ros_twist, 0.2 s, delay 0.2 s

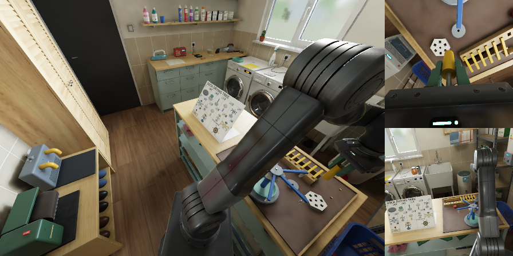R 257 -510 242, 0 -1 -100, 99 17 0, 23. Base. Camera -87 8 712, 73 10 -68, 13 -99 0

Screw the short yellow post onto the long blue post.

twist: {linear: {x: 0.006, y: 0.246, z: 0.076}, angular: {x: 0.01, y: 0.00, z: 0.54}}
gripper: {position: 0.014}
cmd_vel: {linear: {x: 0.000, y: 0.000}, angular: {z: 0.00}}
